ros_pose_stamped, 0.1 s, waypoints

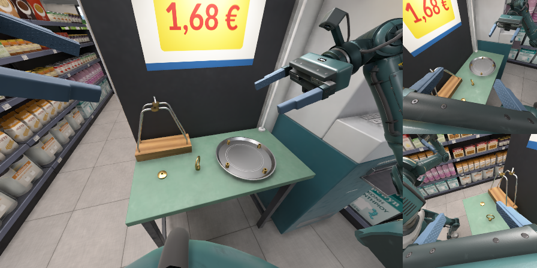R 392 -215 409, 8 88 -47, 100 -6 6, 110. L 342 129 487, 57 -69 -45, -82 -46 -34, 110. Base. Camera 115 -12 527, 78 -11 -61, -14 -99 0
right_pose: {position: {x: 0.3925, y: -0.2151, z: 0.4087}, orientation: {x: -0.612, y: -0.599, z: -0.393, w: 0.334}}
right_gripper: {position: 0.1100}
left_pose: {position: {x: 0.3423, y: 0.1294, z: 0.4869}, orientation: {x: 0.686, y: -0.504, z: 0.509, w: 0.129}}
left_gripper: {position: 0.1100}
base: {forward: 0.0000, left: 0.0000, turn_left: 0.000}

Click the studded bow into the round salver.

right_pose: {position: {x: 0.3928, y: -0.2158, z: 0.4084}, orientation: {x: -0.612, y: -0.599, z: -0.393, w: 0.335}}
left_pose: {position: {x: 0.3427, y: 0.1287, z: 0.4869}, orientation: {x: 0.686, y: -0.504, z: 0.509, w: 0.128}}
base: {forward: 0.0035, left: 0.0076, turn_left: -0.009}
